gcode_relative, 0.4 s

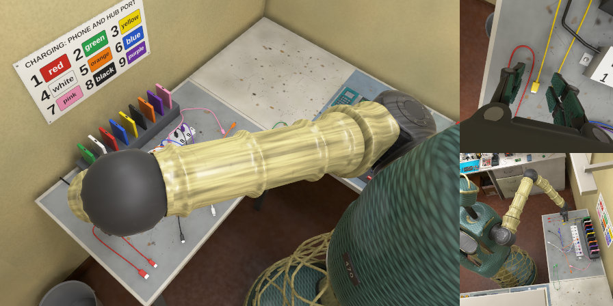R 710 -349 50, 5 -5 -100, -72 -70 0, 52. Camera 506 108 1117, -17 -51 -84, -98 20 7

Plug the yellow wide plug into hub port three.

G91 G1 X-1.6 Y-0.5 Z-4.4 A0.0 B-0.2 C-0.1 S29.0
